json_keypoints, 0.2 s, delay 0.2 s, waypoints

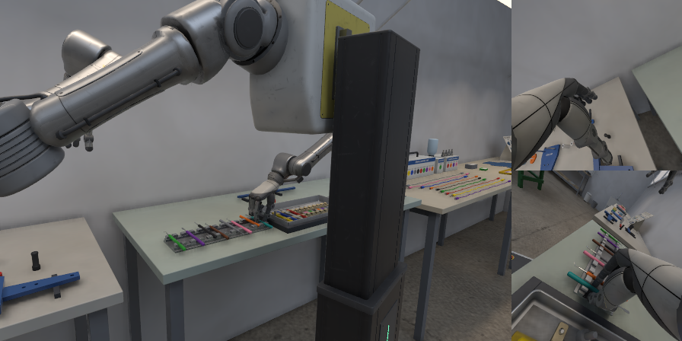R 335 -187 876, 2 8 -100, 25 97 8, 5, tips 16 36 134, 17 66 136, 6 47 80, -11 44 71. L 501 336 1174, 0 0 -100, -100 0 0, 104, tips 9 10 133, 25 -112 135, 6 -113 135, -11 -113 131. Base. Camera -341 658 1261, 63 -75 -18, -77 -64 2
{"right": {"points": [332.4, -196.2, 995.8, 331.9, -198.7, 875.2, 337.9, -174.9, 877.1], "thumb": [16.1, 35.6, 134.1], "index": [17.2, 65.8, 136.0], "middle": [6.4, 46.8, 79.8], "ring": [-10.7, 43.7, 71.1]}, "left": {"points": [500.9, 336.4, 1294.5, 438.8, 336.3, 1174.6, 562.5, 336.3, 1174.3], "thumb": [8.8, 9.9, 133.1], "index": [24.9, -112.5, 134.8], "middle": [6.5, -112.6, 135.3], "ring": [-11.4, -113.3, 131.3]}, "base": [0.0, 0.0, 0.000]}

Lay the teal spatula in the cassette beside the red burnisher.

{"right": {"points": [332.2, -195.1, 996.1, 332.2, -196.2, 875.7, 337.4, -177.0, 877.2], "thumb": [16.1, 39.5, 134.1], "index": [17.2, 58.9, 135.0], "middle": [6.4, 46.7, 79.8], "ring": [-10.7, 43.7, 71.2]}, "left": {"points": [500.8, 336.6, 1294.4, 438.8, 336.5, 1174.5, 562.5, 336.5, 1174.3]}, "base": [0.1, 0.3, 0.000]}
